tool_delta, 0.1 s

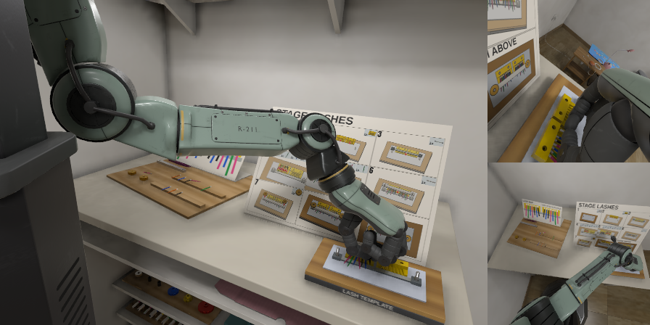R 246 349 481, 3 100 -2, 88 -4 -47, 0, tips 22 47 129, 25 64 130, 8 53 80, -13 50 72. Base. Camera 384, 1 32 95, 100 -3 0

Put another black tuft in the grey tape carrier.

R500499504500500501500t501502499i501498499m500500501r500499501 B500500500
